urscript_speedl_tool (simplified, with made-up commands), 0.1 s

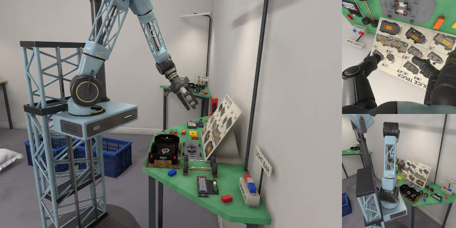R 128 306 1253, 58 73 -36, 13 35 93, 83, tips 0 -61 176, 30 125 157, 0 45 175, -30 125 157. Camera 545, 1 28 96, 100 -2 0

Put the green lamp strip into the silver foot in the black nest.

speedl(in_tool([0.029, -0.168, 0.179, -0.18, 0.30, -0.81]), a=5)
rq_move(145)
set_thumb([0.000, 0.023, 0.000])
set_index([0.000, 0.000, 0.000])
set_middle([0.000, -0.033, -0.049])
set_ring([0.000, 0.000, 0.000])
